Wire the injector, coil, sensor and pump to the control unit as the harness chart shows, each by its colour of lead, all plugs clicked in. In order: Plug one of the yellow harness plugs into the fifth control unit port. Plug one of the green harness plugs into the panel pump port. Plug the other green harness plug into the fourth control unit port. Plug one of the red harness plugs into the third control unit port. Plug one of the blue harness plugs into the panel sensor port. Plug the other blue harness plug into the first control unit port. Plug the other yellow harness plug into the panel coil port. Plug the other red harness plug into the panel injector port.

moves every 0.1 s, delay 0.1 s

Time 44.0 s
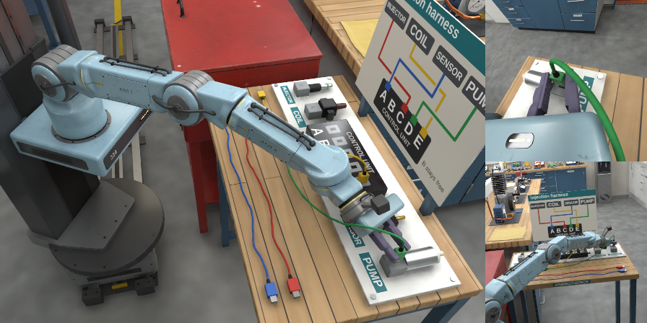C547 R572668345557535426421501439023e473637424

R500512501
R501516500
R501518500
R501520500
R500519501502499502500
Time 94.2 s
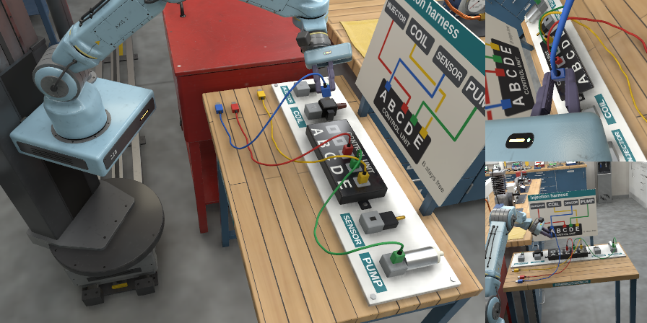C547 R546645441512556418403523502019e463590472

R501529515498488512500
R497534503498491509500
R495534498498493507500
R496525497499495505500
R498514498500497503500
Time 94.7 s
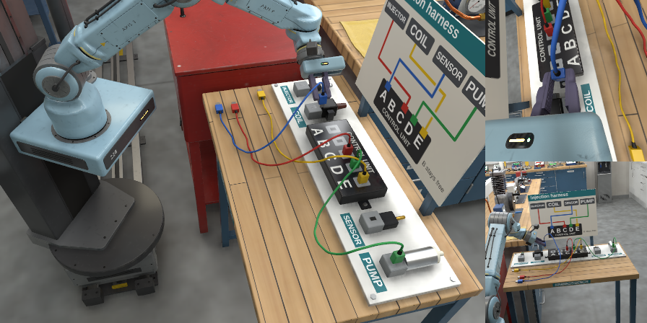C547 R547660449517555418402502481019e467594475

R499506499
hold
R500500500
hold
hold
hold
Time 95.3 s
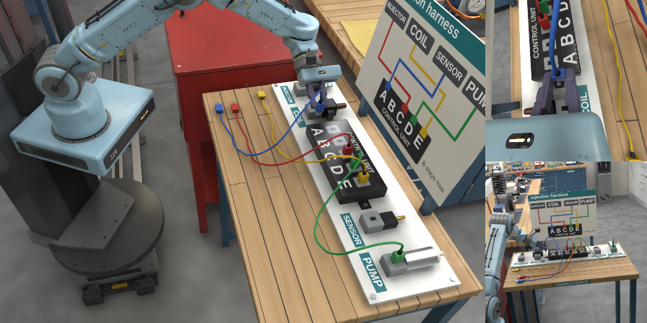C547 R546664448518556419402499478019e467595474

R503501497
R507502493
R512503487
R516504483500499500500
R516505484
R513505487
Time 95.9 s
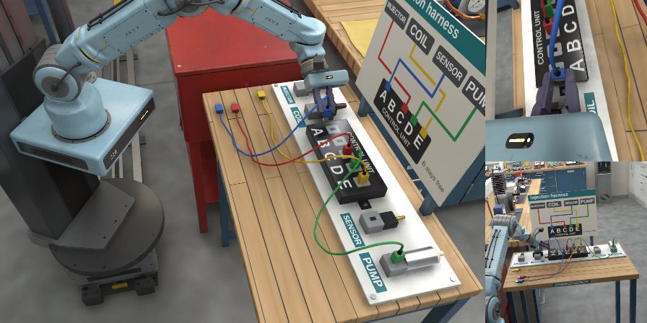C547 R551665443518556419403499478019e470599472

R507506493
R503506497
R501506500
R500507500
R500506500
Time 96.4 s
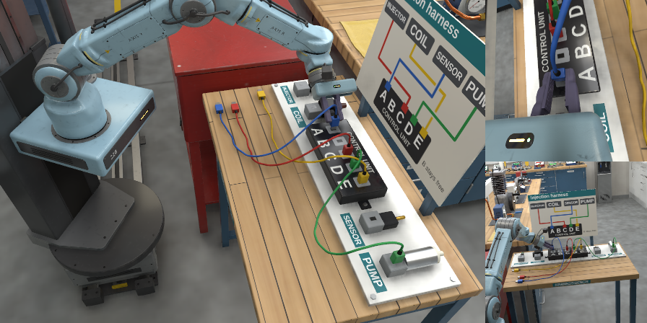C547 R555668440518556419403499477019e473604471

R500505500
hold
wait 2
R500501500
R500500500501500501514
hold
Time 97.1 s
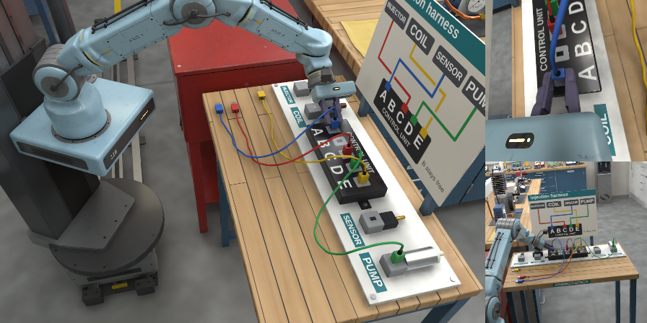C547 R555670440519556419403499477019e473604471

R500499500500500500500
hold
hold
R499500500501499500500e499498495
R497500499502497501500e496494491
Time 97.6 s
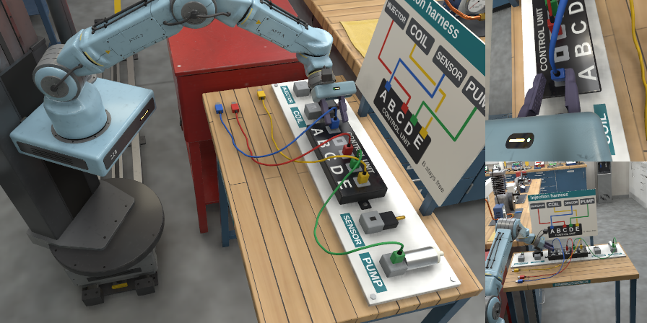C547 R555669440518556419403499477033e473604471

R498500497504491502500
R500501496506485504500
R501501495508482505500
R502502496510479505500
R502501497510479505500
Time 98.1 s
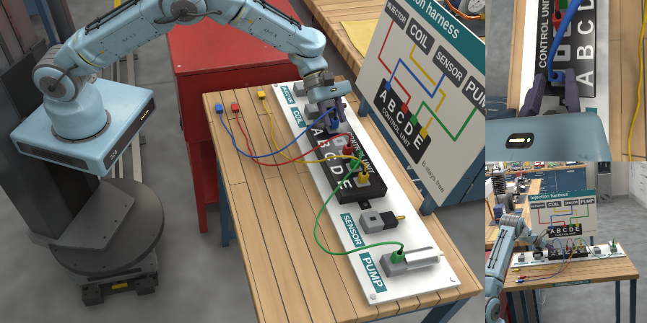C547 R554670438531564430409497458033e468597462

R502501497509479505500
R502502499509482505500
R502500499508485504500
R502500500505491502500
R502501501502496501467
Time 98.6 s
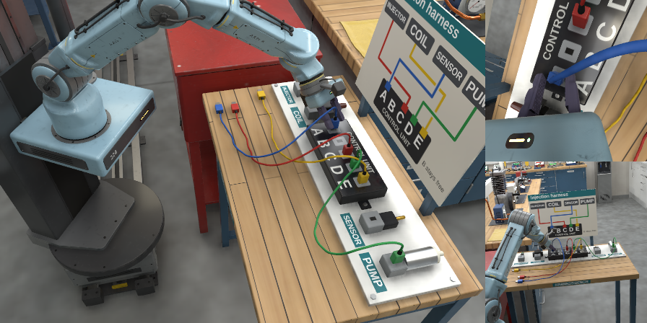C547 R556670438545578456431499428033e462592447

hold
hold
hold
hold
hold
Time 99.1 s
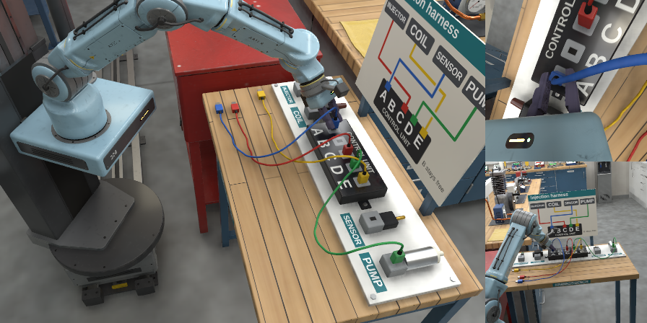C547 R556670438546579459433500425023e461592446

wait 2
R500498500
R500494500
R499484500
R497473499e490489497
R496463499
R496456496
